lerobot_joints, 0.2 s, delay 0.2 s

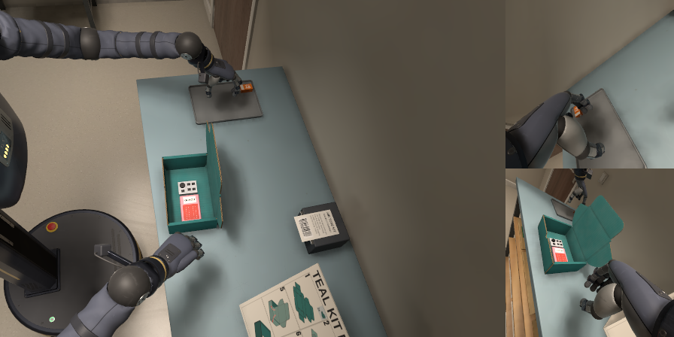R joints -3 64 -5 129 64 -55 -6, 435 -260 997, 16 4 -99, 74 66 14, 21, tips 15 29 125, 21 65 126, 4 65 126, -12 66 122, -27 68 109. L joints 42 32 -34 86 30 -76 30, 651 254 964, -1 -1 -100, -100 -4 1, 68, tips 15 -6 124, 24 -88 125, 7 -88 125, -10 -40 66, -22 -39 60. Torso joints 778. Camera 429 -511 1873, 24 45 -86, 96 -25 14
{"right_j1.pos": -2.9, "right_j2.pos": 63.6, "right_j3.pos": -5.1, "right_j4.pos": 129.1, "right_j5.pos": 64.3, "right_j6.pos": -54.8, "right_j7.pos": -5.8, "right_grip.pos": 22, "right_thumb_x.pos": 15.1, "right_thumb_y.pos": 28.5, "right_thumb_z.pos": 124.7, "right_index_x.pos": 21.0, "right_index_y.pos": 64.9, "right_index_z.pos": 125.5, "right_middle_x.pos": 4.1, "right_middle_y.pos": 65.1, "right_middle_z.pos": 125.5, "right_ring_x.pos": -12.0, "right_ring_y.pos": 66.0, "right_ring_z.pos": 122.0, "right_little_x.pos": -27.4, "right_little_y.pos": 67.8, "right_little_z.pos": 109.0, "left_j1.pos": 42.5, "left_j2.pos": 32.0, "left_j3.pos": -33.8, "left_j4.pos": 86.4, "left_j5.pos": 29.9, "left_j6.pos": -75.5, "left_j7.pos": 29.6, "left_grip.pos": 70, "left_thumb_x.pos": 15.1, "left_thumb_y.pos": -5.5, "left_thumb_z.pos": 124.2, "left_index_x.pos": 23.8, "left_index_y.pos": -88.2, "left_index_z.pos": 125.4, "left_middle_x.pos": 6.8, "left_middle_y.pos": -88.1, "left_middle_z.pos": 125.0, "left_ring_x.pos": -9.9, "left_ring_y.pos": -39.9, "left_ring_z.pos": 65.8, "left_little_x.pos": -21.5, "left_little_y.pos": -39.1, "left_little_z.pos": 59.6, "t1.pos": 778.2}

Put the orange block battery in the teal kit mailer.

{"right_j1.pos": -2.9, "right_j2.pos": 63.6, "right_j3.pos": -5.2, "right_j4.pos": 129.0, "right_j5.pos": 64.4, "right_j6.pos": -54.8, "right_j7.pos": -5.9, "right_grip.pos": 23, "right_thumb_x.pos": 15.1, "right_thumb_y.pos": 28.3, "right_thumb_z.pos": 124.8, "right_index_x.pos": 21.0, "right_index_y.pos": 65.1, "right_index_z.pos": 125.6, "right_middle_x.pos": 4.1, "right_middle_y.pos": 65.2, "right_middle_z.pos": 125.6, "right_ring_x.pos": -12.0, "right_ring_y.pos": 65.9, "right_ring_z.pos": 122.0, "right_little_x.pos": -27.4, "right_little_y.pos": 67.6, "right_little_z.pos": 109.0, "left_j1.pos": 52.6, "left_j2.pos": 27.6, "left_j3.pos": -33.2, "left_j4.pos": 60.5, "left_j5.pos": 33.8, "left_j6.pos": -64.4, "left_j7.pos": 15.9, "left_grip.pos": 70, "left_thumb_x.pos": 15.1, "left_thumb_y.pos": -5.2, "left_thumb_z.pos": 124.2, "left_index_x.pos": 23.8, "left_index_y.pos": -88.0, "left_index_z.pos": 125.4, "left_middle_x.pos": 6.7, "left_middle_y.pos": -88.2, "left_middle_z.pos": 125.0, "left_ring_x.pos": -9.9, "left_ring_y.pos": -39.9, "left_ring_z.pos": 66.0, "left_little_x.pos": -21.0, "left_little_y.pos": -39.1, "left_little_z.pos": 59.0, "t1.pos": 778.2}
